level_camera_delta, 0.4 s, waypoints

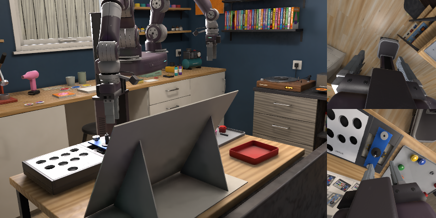R -183 300 1049, 0 100 -2, 12 2 99, 45. L 258 176 1754, 0 100 0, -34 0 -94, 94. Base. Camera 1263, -1 25 97, 100 3 0

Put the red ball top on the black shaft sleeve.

R590500580501437500503 L501500500500500500500 B500500500
